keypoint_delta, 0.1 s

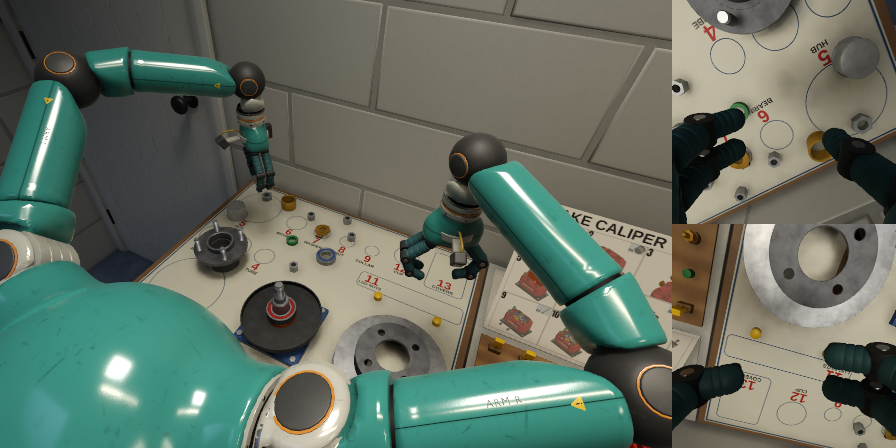R 199 494 417, 0 100 -1, -100 0 10, 47, tips 0 -33 129, 12 31 130, -12 31 130. L -163 528 737, 0 100 1, -50 0 87, 52, tips 0 35 146, 12 -34 147, -12 -34 147. Base. Camera 710, 3 67 74, 100 -5 0

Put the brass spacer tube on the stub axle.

R500500500504500499495500500t500500500i500500500m500499500 L505509511498500503504500496t500500500i500499500m500499500 B500500500
